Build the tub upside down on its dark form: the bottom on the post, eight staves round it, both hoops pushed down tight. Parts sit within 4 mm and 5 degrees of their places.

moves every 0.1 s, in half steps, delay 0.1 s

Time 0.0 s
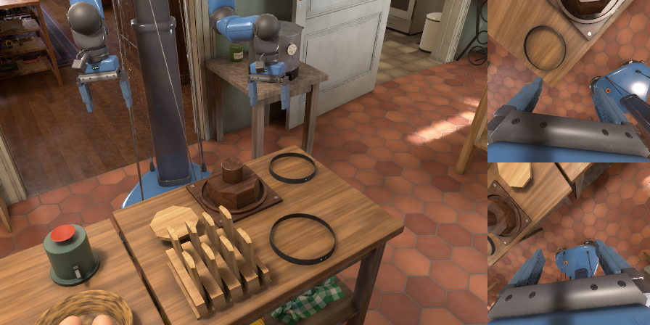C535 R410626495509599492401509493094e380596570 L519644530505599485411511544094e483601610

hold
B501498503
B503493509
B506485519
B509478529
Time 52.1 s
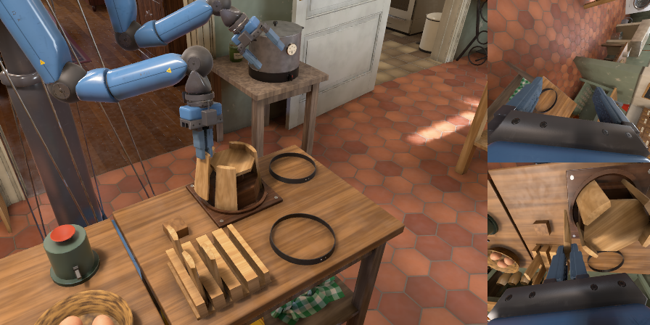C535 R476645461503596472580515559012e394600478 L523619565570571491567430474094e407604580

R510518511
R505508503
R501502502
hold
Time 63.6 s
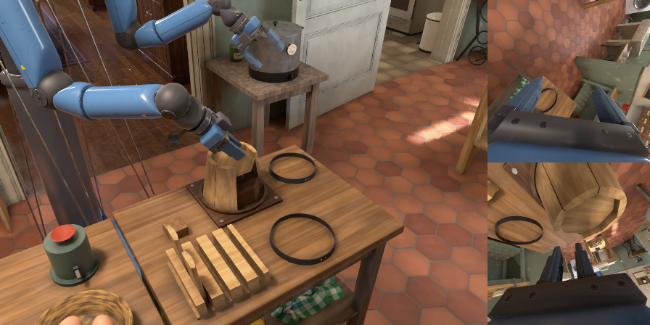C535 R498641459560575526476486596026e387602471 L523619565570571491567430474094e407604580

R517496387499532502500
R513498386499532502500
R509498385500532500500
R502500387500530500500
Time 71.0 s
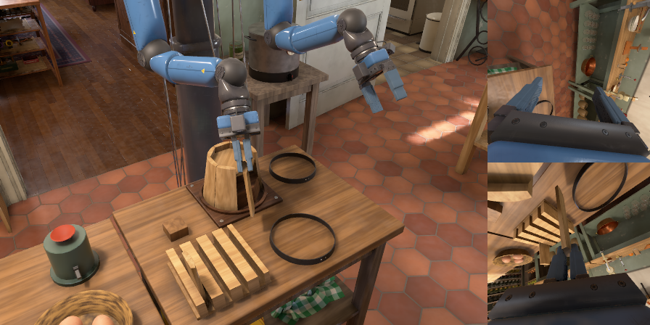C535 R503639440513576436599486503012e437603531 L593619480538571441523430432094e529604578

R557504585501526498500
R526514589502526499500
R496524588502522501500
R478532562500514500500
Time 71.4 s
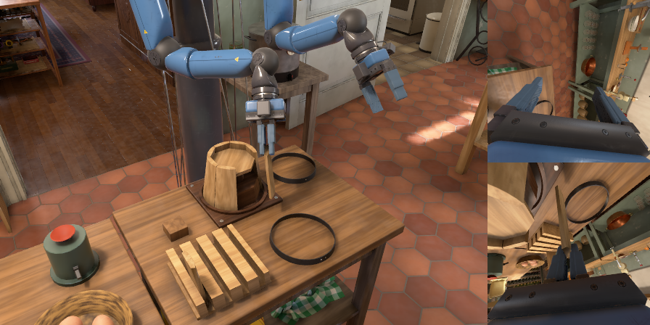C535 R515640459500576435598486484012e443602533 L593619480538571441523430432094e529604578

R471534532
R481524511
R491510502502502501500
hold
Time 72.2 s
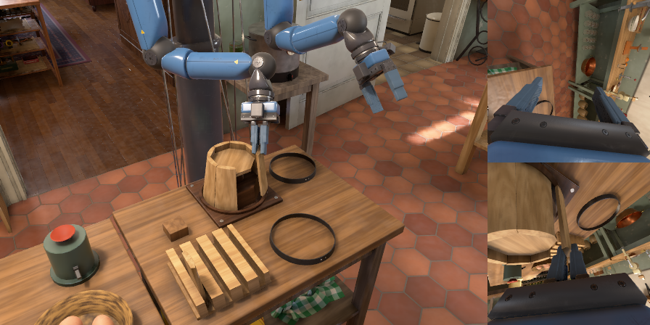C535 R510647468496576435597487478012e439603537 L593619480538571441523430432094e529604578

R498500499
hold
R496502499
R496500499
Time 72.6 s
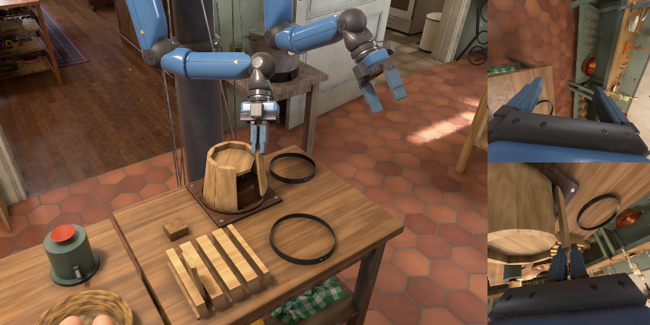C535 R510647468496576435597486478012e438603537 L593619480538571441523430432094e529604578

hold
hold
hold
R496504501
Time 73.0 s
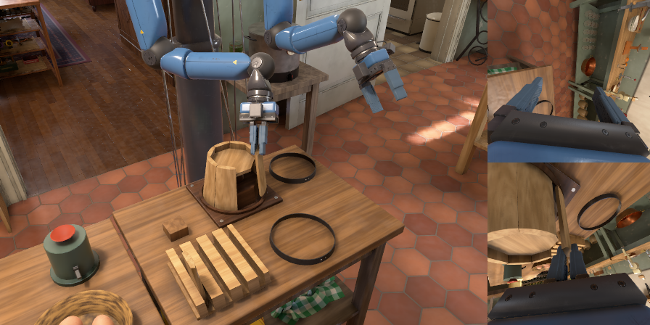C535 R509647468496576435597486478012e438603537 L593619480538571440523430432094e529604578

R493508502498500499500
R491514502499502498500
R489516503499502498500
R491518504
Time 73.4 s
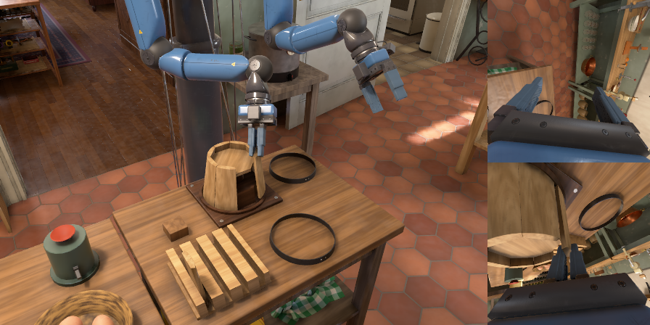C535 R508650468496575435596485477012e437604537 L593619480538571441523430432094e529604578

R495516503
R498512501
R500508500500500500510
R500504500
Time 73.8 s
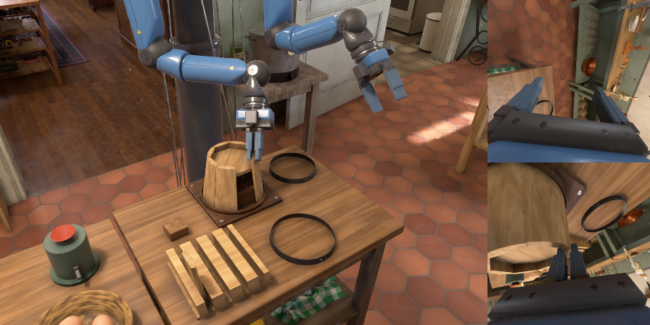C535 R507653468496575434596485477012e435604538 L593619480538571441523430432094e529604578

hold
hold
hold
R500500500
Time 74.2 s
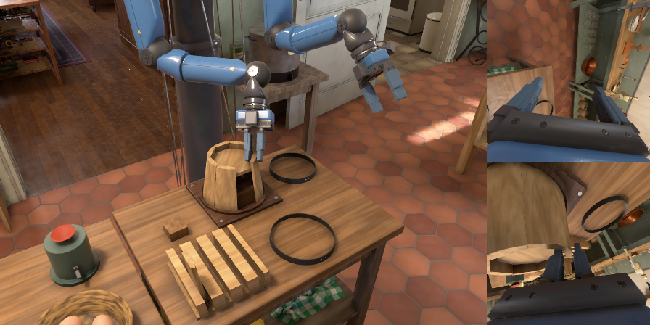C535 R507653468496575434596485477022e436604538 L593619480538571441523430432094e529604578

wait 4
R502498501
hold
hold
hold
R498484501
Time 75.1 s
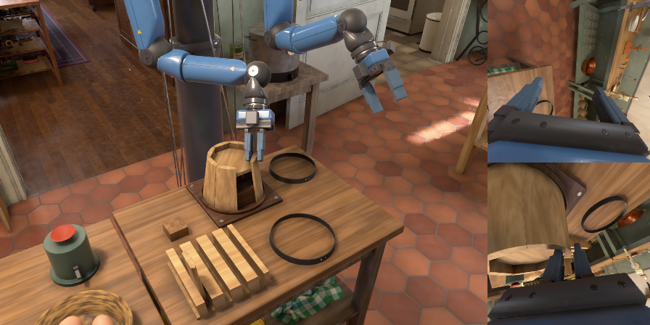C535 R507653468496575434596485477022e436604538 L593619480538571441523430432094e529604578

R496466501
R494446498502498501500
R494436490503496503504
R502458468511486507500
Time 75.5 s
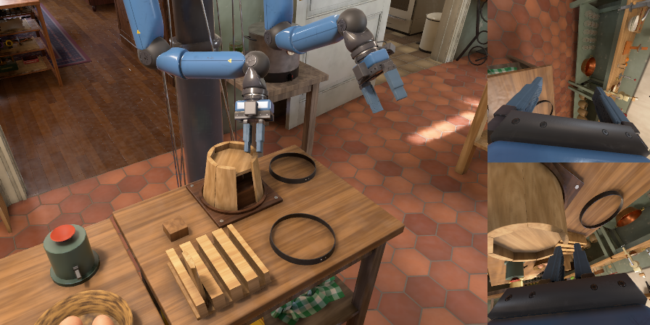C535 R506644468496576435597486478022e435604538 L593619480538571440523430432094e529604578

R513494441520476511500
R517522420524468512500
R514534406525464508500
R505534400520462503500
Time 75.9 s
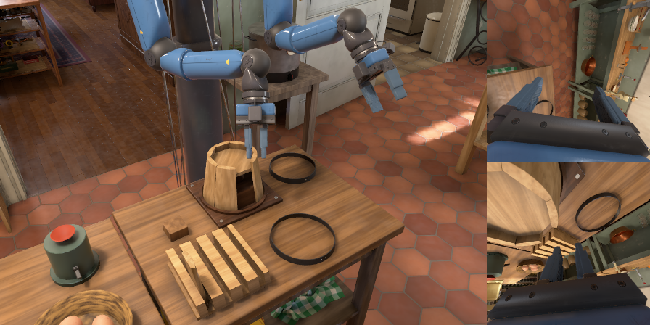C535 R508644454502584446600495496026e441603532 L593618480538571440523430432094e529604578

R495528398516464500500
R485520399512466495500
R479510399506470491500
R470506399503474490500
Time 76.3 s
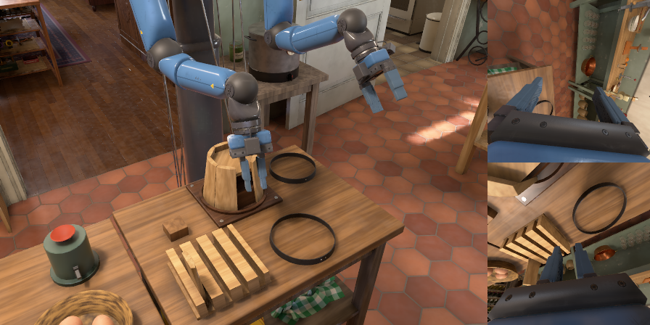C535 R507650432516590459597493522026e446599519 L593619480538571440523430432094e529604578

R462500399499476489500
R453496401495480488500
R448492404490484489500
R443488409488486491500
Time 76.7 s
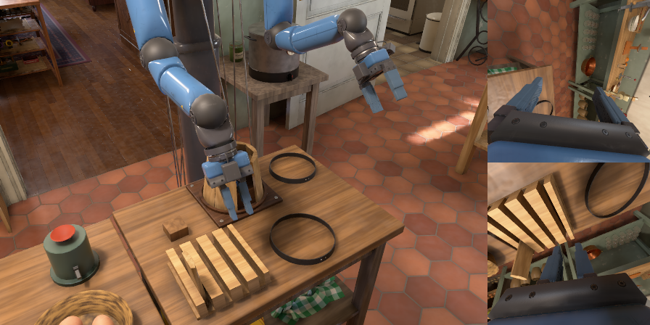C535 R498650410530587461592485538026e445595506 L593619480538571440523430432094e529604578

R436486413486488490500
R429484416484490490500
R427484421484494492500
R437484434485496494500
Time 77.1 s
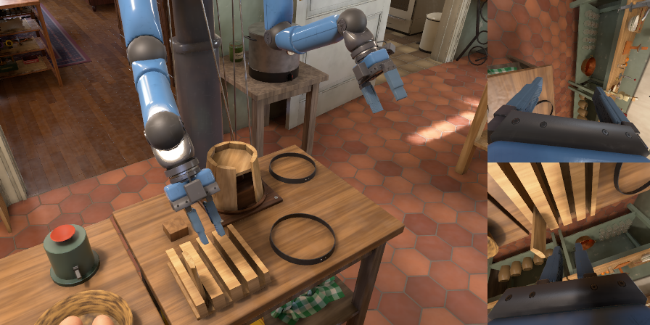C535 R483647391540580455587483547026e440590495 L593619480538571440523430432094e529604578

R447486449488498497500
R468492471
R488496491498500499500
hold
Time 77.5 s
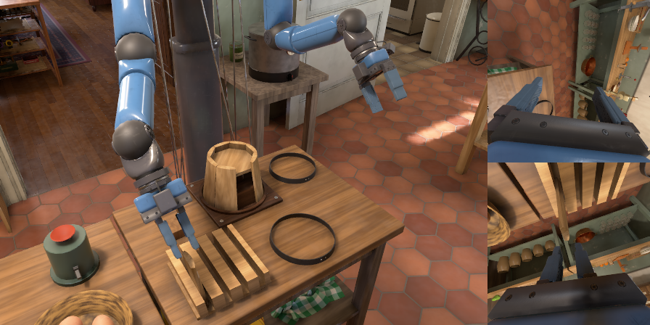C535 R473645381542576450586485549026e435586488 L593619480538571441523430432094e529604578

hold
hold
hold
R502514499
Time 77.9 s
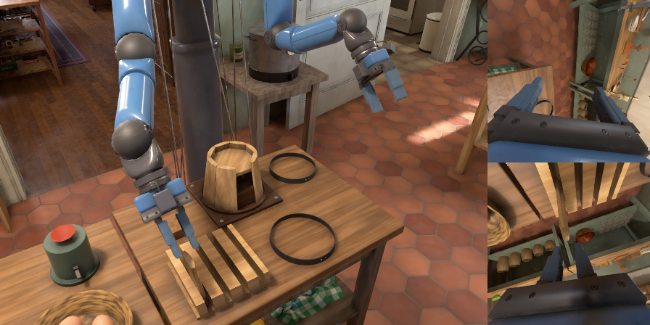C535 R473644381542576450586485549026e435586488 L593619480538571440523430432094e529604578

R504528499499498502500
R506536502
R506536502
R504526501
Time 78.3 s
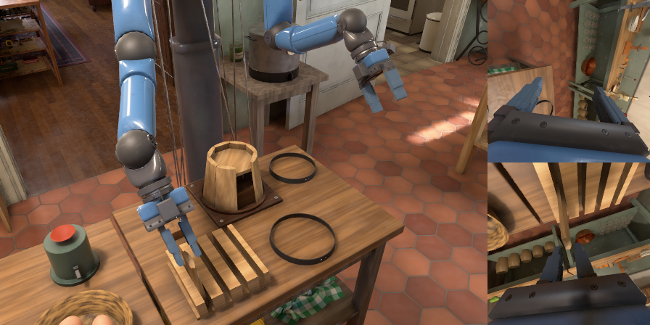C535 R474651381542576451585485550026e436585487 L593619480538571441523430432094e529604578

R502512501500500500474
hold
hold
hold
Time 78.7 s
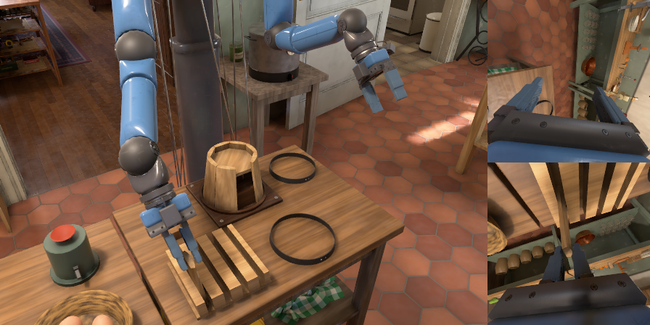C535 R475653381542576451585485550013e436584485 L593619480538571441523430432094e529604578

hold
hold
R498496499
R496482499
R494466498
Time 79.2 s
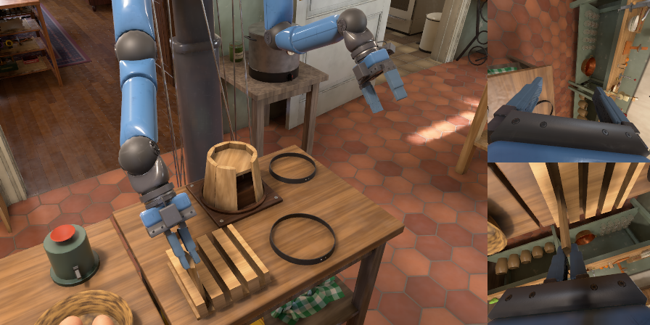C535 R475653381542576451585485550012e436584485 L593619480538571441523430432094e529604578

R493446496
R494434498498502501500
R512448509498510501500
R535474526500520500500
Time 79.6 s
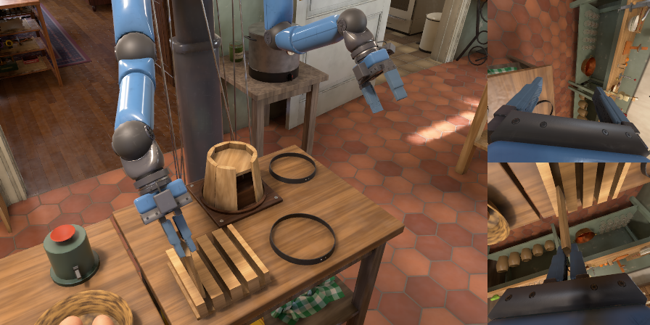C535 R474642381542576450586486550012e435586488 L593619480538571441523430432094e529604578

R543492548500538500500
R542498571499552502500
R535500590498558501500
R528498598498560499500
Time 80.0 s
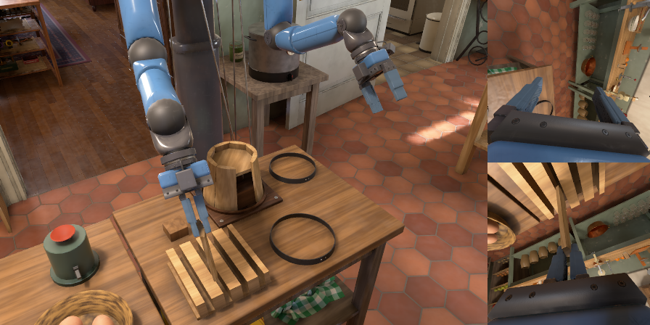C535 R482639391526576441596487526012e440594501 L593619480538571441523430432094e529604578

R525500604501560498500
R523500603501560498500
R523502603500560500500
R524502605500560500500
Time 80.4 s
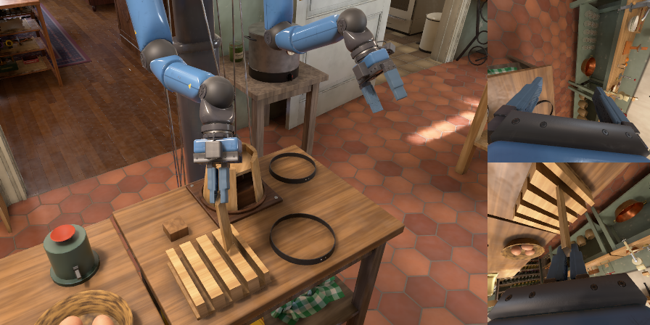C535 R488639413498576435597486482012e443599517 L593618480538571440523430432094e529604578

R528500606500560500500
R530502609500560500500
R532508607502562499500
R534514602502560499500
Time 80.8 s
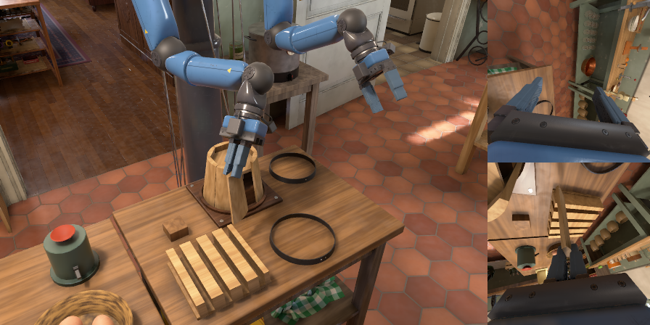C535 R494639436470575441580486442012e450599522 L593619480538571441523430432094e529604578

R527528586502546501500
R518538567502532501500
R506534541502518501500
R497520518502506499500
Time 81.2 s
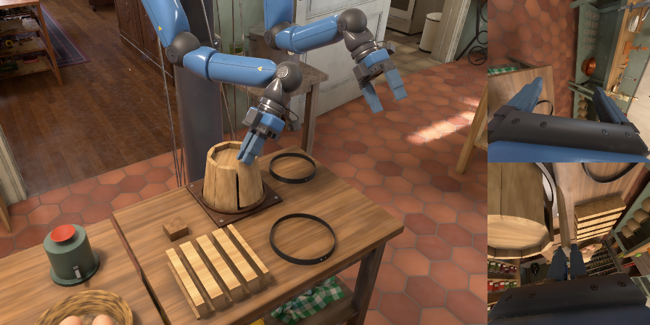C535 R500645455452575455555485418012e459596522 L593619480538571441523430432094e529604578

R496508507
hold
hold
R500500500
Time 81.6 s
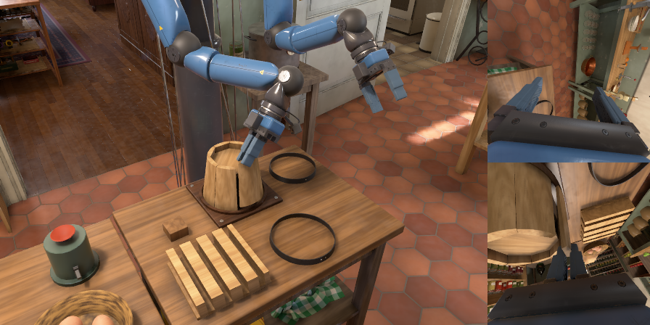C535 R499647458451576457552486416012e459596523 L593618480538571441523430432094e529604578

hold
R497504503
R497508505
R494514509
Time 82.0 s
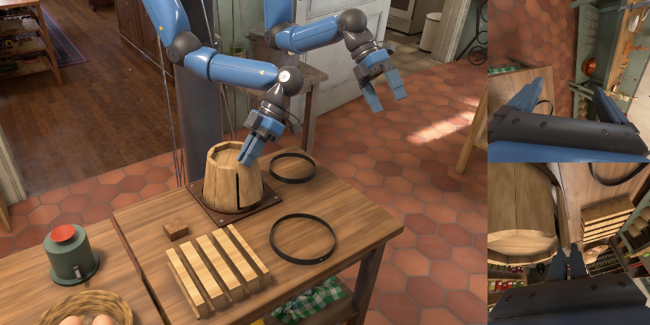C535 R499648458451576457552486416012e459596523 L593619480538571441523430432094e529604578

R494518509502502501500
R496518507
R499514504
R498510501
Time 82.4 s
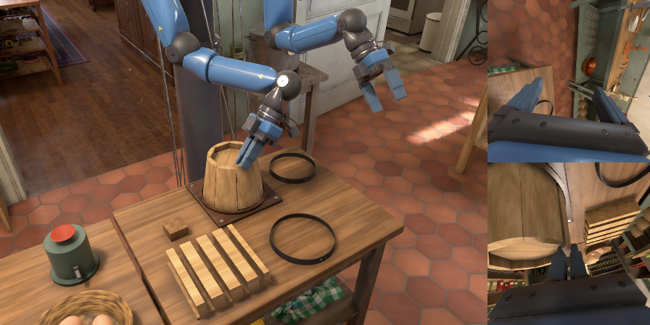C535 R498651459451576458552487415012e458596523 L593619480538571441523430432094e529604578

R498506499500500500510
hold
hold
hold
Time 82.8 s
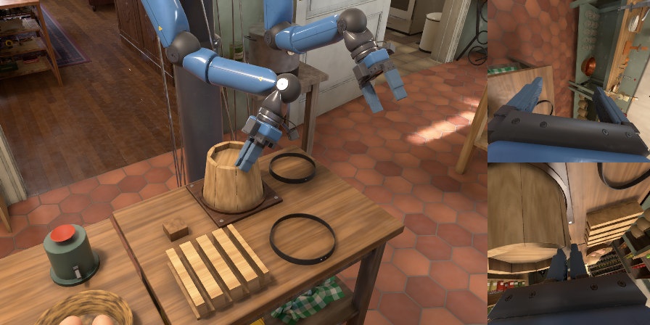C535 R498653460450576458552487415012e458596523 L593619480538571440523430432094e529604578

hold
hold
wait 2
R499500502
hold
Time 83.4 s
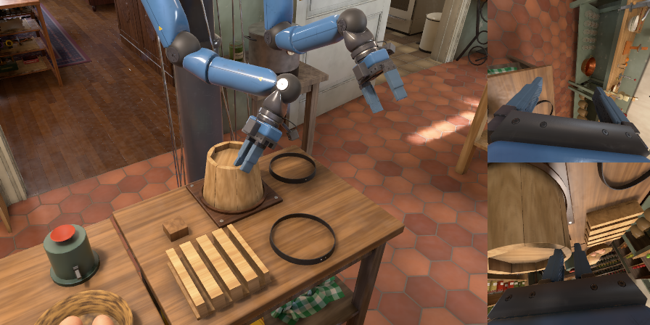C535 R498653460450576458552487415022e458596523 L593619480538571441523430432094e529604578

R500500500
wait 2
R499484502 L496512484503502505500
R499468502501500498540 L491526465508502510500
R506462493508500494540 L484542440514504518500
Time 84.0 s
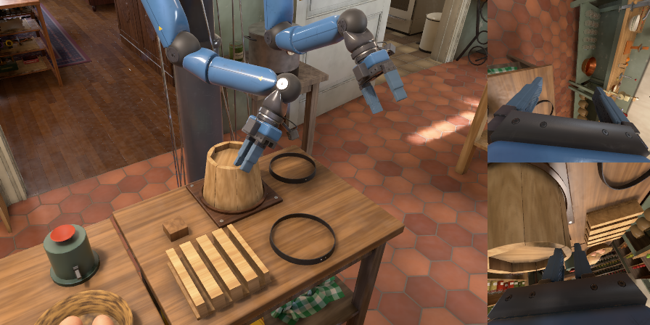C535 R498652460450576458552487416022e458597524 L593620479537572441524431431094e530604577

R516466477518500488540 L474556423518506525500
R535486451531502475540 L467558413522506528500
R550508426542504463540 L457554412525506531500
R554508413543506455540 L445548416527506532500
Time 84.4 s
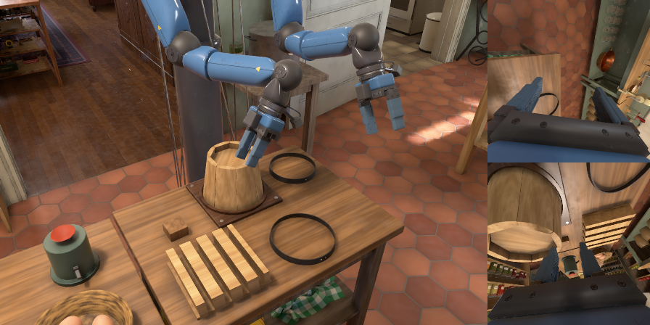C535 R502646455459586469550492414047e460594518 L587631463522584450532446422094e538601561

R551498408538508450533 L436540421531506531500
R543484406532512448500 L423528430534506529500
R534472408528514449500 L412516440536506530500
R522472423520512456500 L415506455535504526500
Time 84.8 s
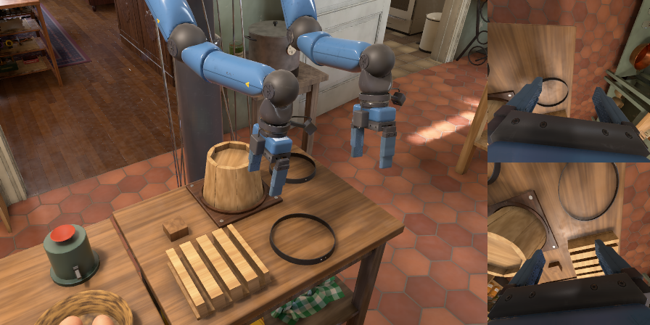C535 R513646435492600497544501410094e465582497 L573640446499596471538474411094e544589537

R513476443510510468500 L427498471530504520500
R508486471505506483500 L455498488517502513500
L482498497507500506500
R501498502 L497500503501500502500
